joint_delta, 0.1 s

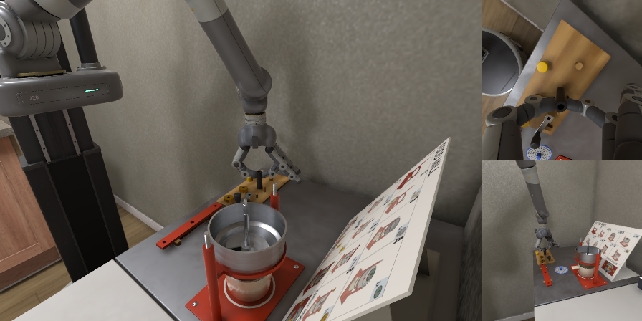R joints -37 59 15 95 -37 32 23, 441 433 50, 3 3 -100, 77 64 4, 13, tips 0 -20 157, 30 115 165, 0 15 159, -30 115 165. Torso joints 898. Base. Camera 943 -73 426, -69 59 -41, 67 74 -5

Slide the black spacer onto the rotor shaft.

R500500500500500500500487t500508497i500495503m500488494r500495503 B500500500
